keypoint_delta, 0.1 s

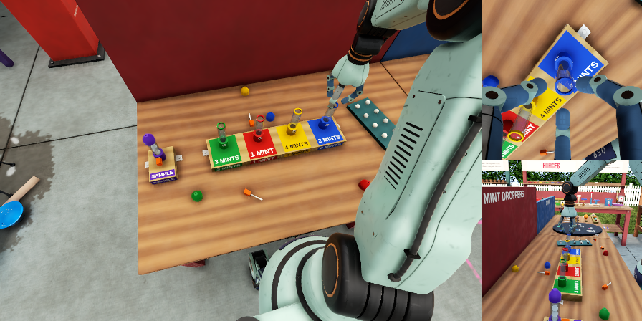R 306 517 497, 0 100 0, 39 0 -92, 39, tips 0 -28 146, 25 12 147, -23 15 146. Base. Head -14 62. Camera 685, 0 88 47, 100 0 0

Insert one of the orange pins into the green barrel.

R473477501492500484508500520t500505499i492498498m505495499 B500500500 E501500
